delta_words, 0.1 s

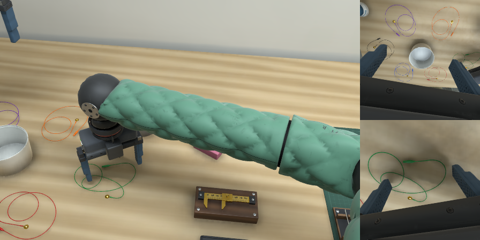R -137 666 524, 0 100 0, 91 0 42, 107. L -392 417 681, 0 100 0, 97 0 -26, 110. Camera 692, 1 70 71, 100 -2 0

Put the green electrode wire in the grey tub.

R down 12 tipaway 0 L right 0 tipaway 0
